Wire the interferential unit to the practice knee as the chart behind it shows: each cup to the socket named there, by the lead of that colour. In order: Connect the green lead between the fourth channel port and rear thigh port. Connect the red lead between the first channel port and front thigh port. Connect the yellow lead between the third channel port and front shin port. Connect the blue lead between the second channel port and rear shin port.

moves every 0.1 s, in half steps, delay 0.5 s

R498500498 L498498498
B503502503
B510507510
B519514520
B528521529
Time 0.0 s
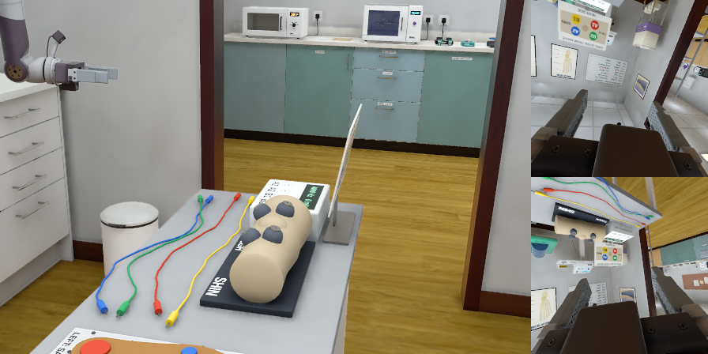C518 R380540510575551542448507585094e303452496 L402559633600507501498505600094e340489614

B536528537
B542533544
B547537549
B549539552
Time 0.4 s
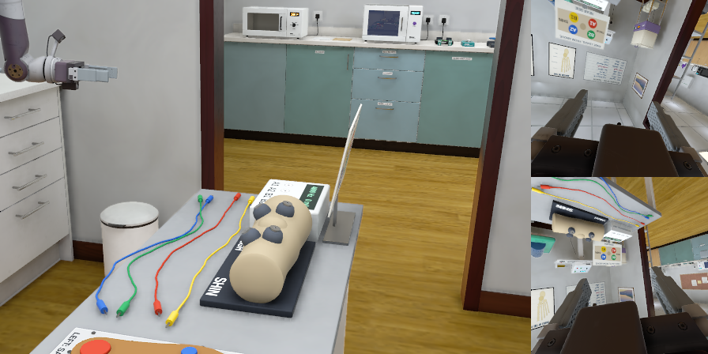C518 R383540512574551544446507584094e306452496 L402559635600507503496505600094e341489614

R500498502 B550540553
B549539552
B548538550
B542533544
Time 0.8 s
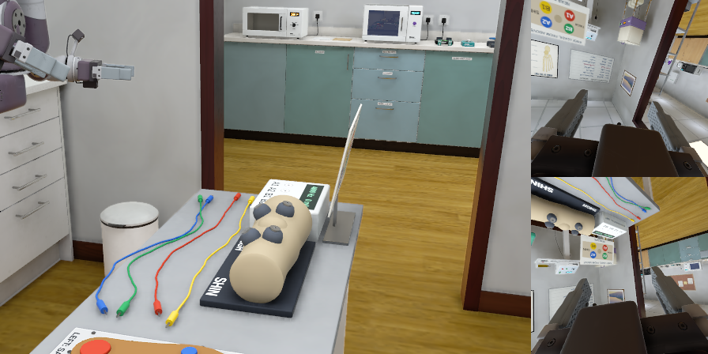C518 R410540524568551552436507577094e331452499 L414559649599507515484505599094e353489620

B537528538
B529522531
B521516522
B511509512
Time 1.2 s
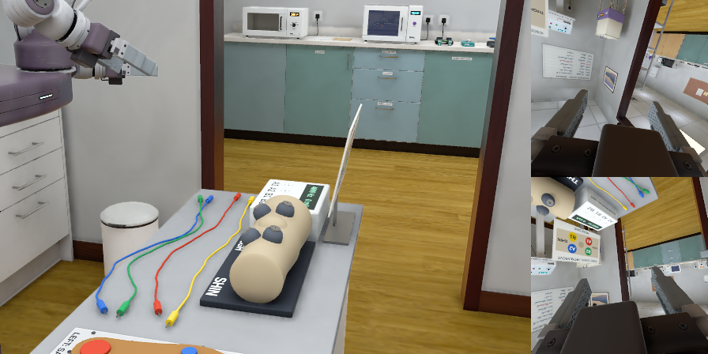C518 R441540546559551562425507566094e367452508 L425559669595508531468505595094e369489631

L494496498
hold
hold
hold
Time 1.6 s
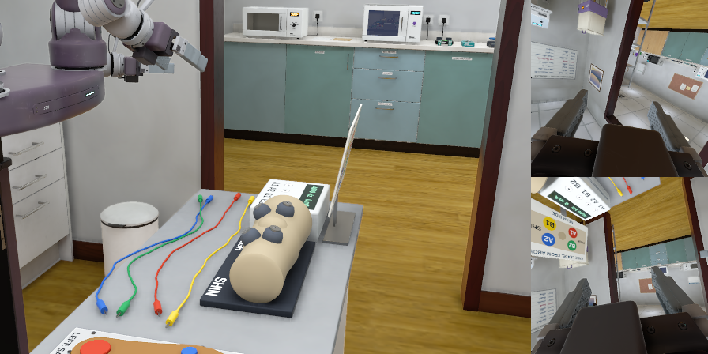C518 R460540563551552568418506557094e392452518 L431560684591508541458505591094e380489640

hold
hold
hold
hold
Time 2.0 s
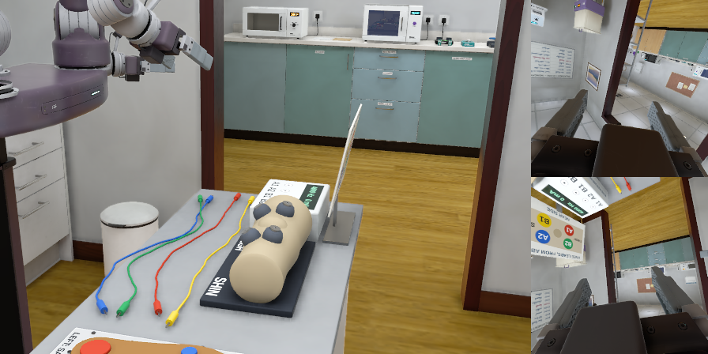C518 R461540565551551569417507556094e396452520 L430559686590507542457505590094e381489642

R498498498487486483500 L498498496496500502500
R500500498473472464500 L500498494492498505500e502482500
R500500498462460447500 L505498490485498509500e504466502
R500500498455452436500 L505500488479498512500e506456500
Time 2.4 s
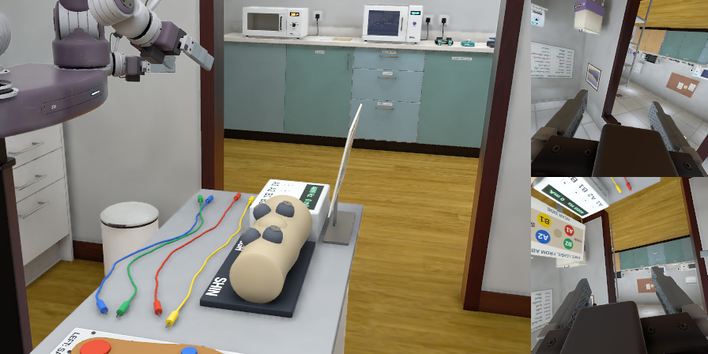C518 R461540565551551569417507556094e397452520 L431559686590508542457505590094e381489642

R498498498451450432500 L505500488477496514500e508452497
R498498498449448432500 L505500486475496514500e510450495
R498500498451448434500 L505500484475498514500e513452493
R500500498451448432500 L505500484477498516500e513454493
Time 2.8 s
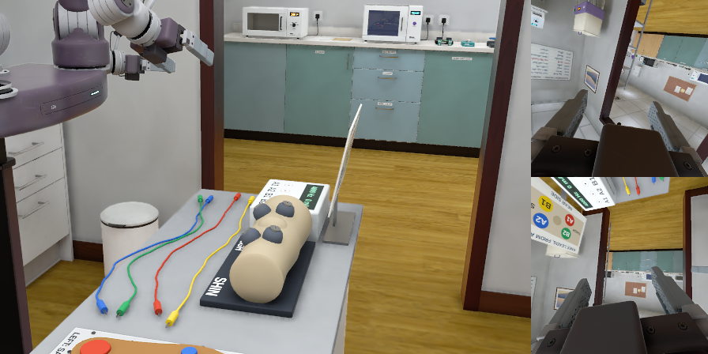C518 R461540565551552569414529541094e396452520 L431559685590512543456508589094e382487642

R500500498449448432500e498500500 L505500484477498516500e515458489
R500498498451450434500 L507500485475498514500e515462489
R500498498459456442500 L507502483475496514500e515462493
R498500496464464453500 L507502483477496516500
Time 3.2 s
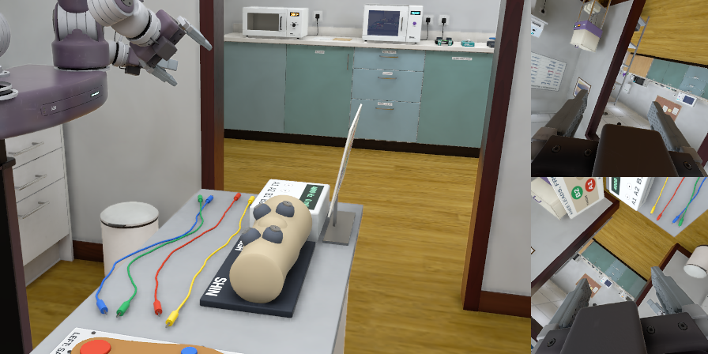C518 R461540565551551569436576490094e394454520 L432560683586529541452520586094e383477642

R499500492476474472500 L508500481477498516500
R497502488487484493500 L508500477477498516500
R496504478486484503500 L510502477476496518500
R495506467480480504500 L510504475476496518500
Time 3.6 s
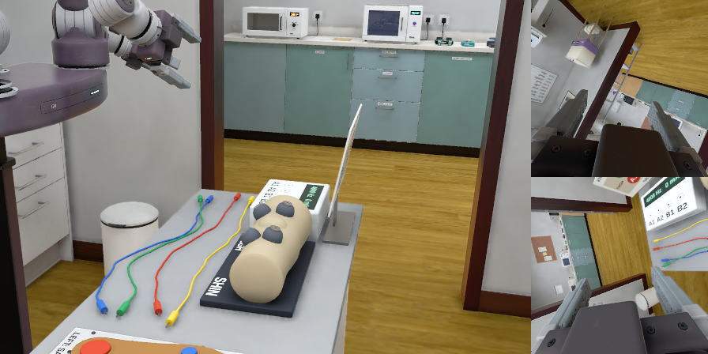C518 R461540565551551569492583444094e393454520 L433560680581547536447529580094e386468640

R493508459475478506500 L512504471478496518500
R492508457475476506500 L513504467478496518500
R490510453475474506500 L515506461478496518500
R488514447475474506500 L518508457478496518500
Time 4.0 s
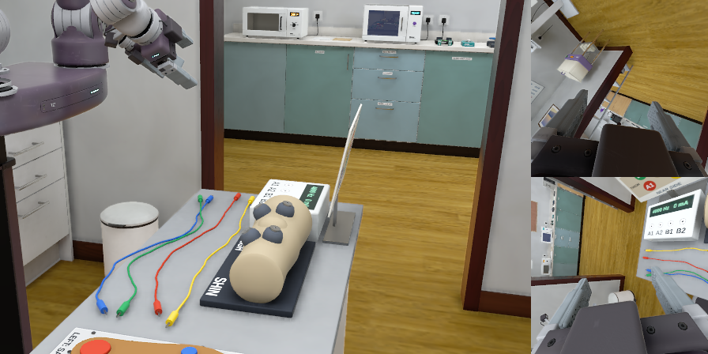C518 R461540563547555569517571432094e392454519 L435560676573562528441536572094e390460635

R489516441475476506500 L518510453478494520500
R487518437475476506500 L521512446480494520500
R484520432473474506500 L523516438482496521500
R482522428473474506500 L526520432484496521500
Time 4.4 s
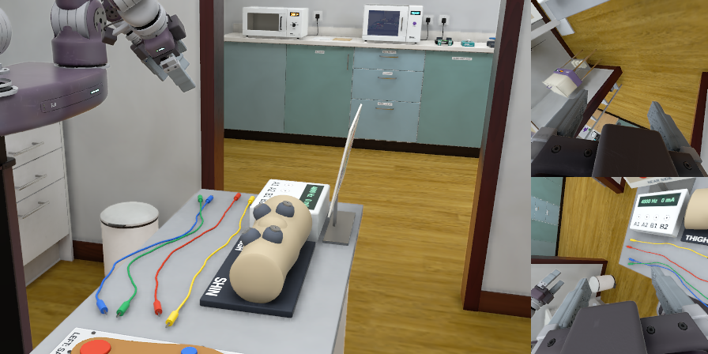C518 R459542554532569565527559424094e394452517 L438562669562576519433538563094e394455631

R482528422473474506500 L528526428486494519500
R483530420475476506500 L528528428489494517500
R479534418475476506500 L528530428491494517500
R479538416473474506500 L528536430493494517500
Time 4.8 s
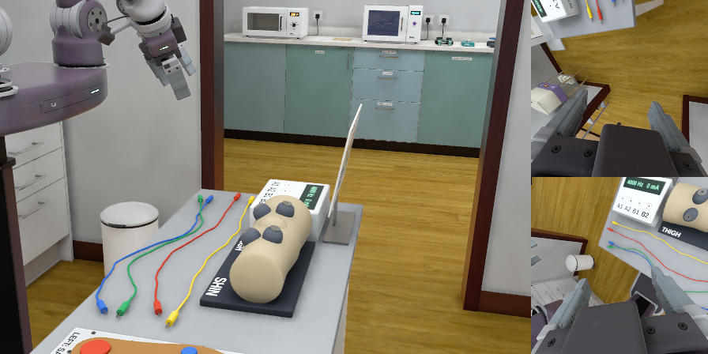C518 R456546541518581555540545420094e397451515 L442564658548587509424536555094e399451628

R479542416473474506500 L526540434495492516500
R479546414473474506500 L525544436499488514500
R479550416473476506500 L523548442503484514500
R478552422473476506500 L518550449505482512500
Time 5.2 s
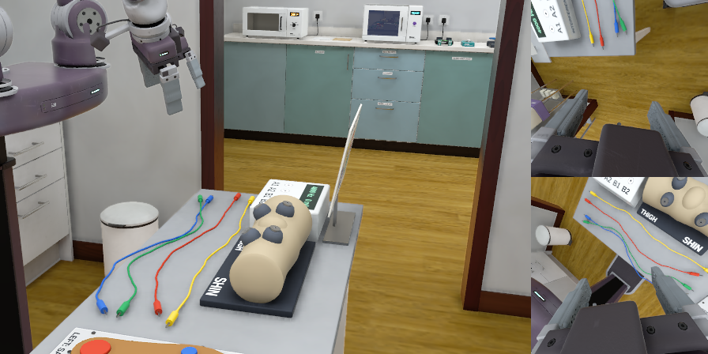C518 R453552524505591541554532422094e401453511 L449571642534594503417528548094e407451626

R480554428471474506500 L513548459509478511500
R481558434471474506500 L511544469511476511500e531546462
R483558444474476504500e537528487 L508538479513478509500e531542468
R484560451474476504500e541530489 L505536486515478507500e525540468
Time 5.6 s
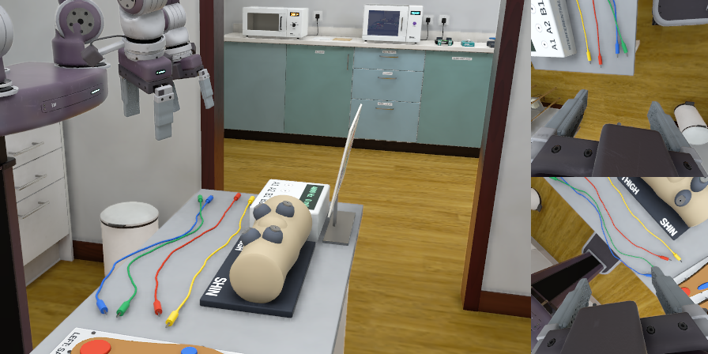C518 R449562505495597522568520429094e406456507 L454580628521598504410518540094e419457620

R485560459471474506500e542534497 L503532490516478505500e525538470
R487558467471474506500e526522504 L501528492518480503500e525538470
R490554475474474504500 L502524494520480504500
R491552483473474506500 L500522498520480504500
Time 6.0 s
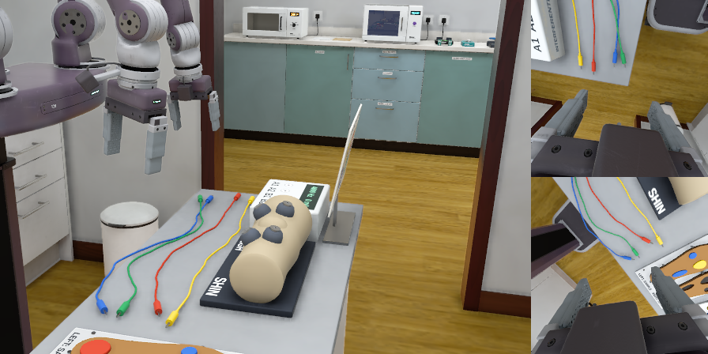C518 R445575489488599501580510441094e412462503 L457591619510598515403506525094e427467612

R493550489473474506500 L500520498522482502500
R495546494474474504500 L498520500522482500500
R494540496476476504500 L498518500522482500500
R494536498476476504500 L498516500522484500500
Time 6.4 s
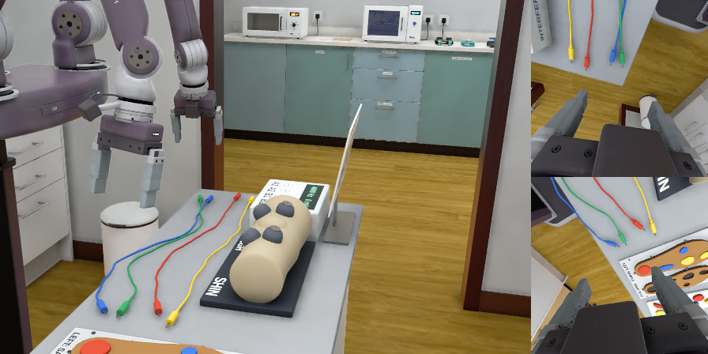C518 R443588480486597479590503456094e421469501 L459598617503596529400500510094e432476605

R496526500482482503500 L500510500516490499500
R498516502488488501500 L500506500510494499500
R498508502
hold
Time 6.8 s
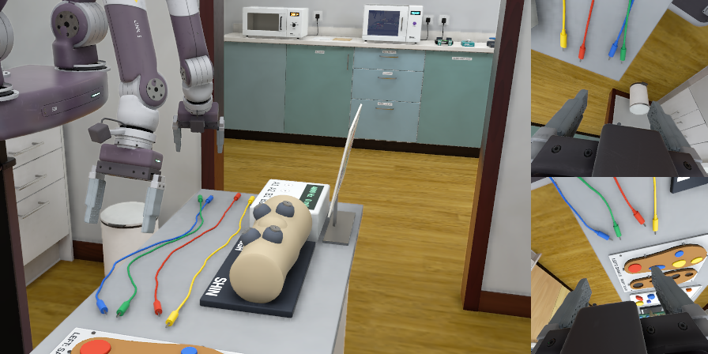C518 R442599478488590459596501474094e427480505 L459602617496589545400498494094e438484598

hold
hold
hold
hold
